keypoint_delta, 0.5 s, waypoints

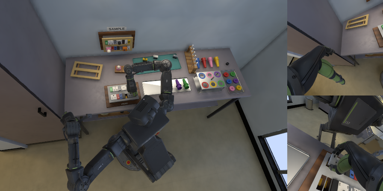R 69 1272 627, 16 99 2, 19 -2 -98, 39, tips 15 19 124, 24 73 126, 6 74 125, -10 42 56, -22 42 51. L -318 1072 300, 0 100 0, 63 0 -77, 96, tips 15 12 123, 21 -106 124, 4 -106 125, -13 -107 122, -28 -104 102. Base. Camera 1377, 10 90 42, 99 -11 0

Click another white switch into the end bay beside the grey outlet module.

R499505501502501483496501512t507546480i497473492m499477491r500501500l500500500 L500500500 B500500500
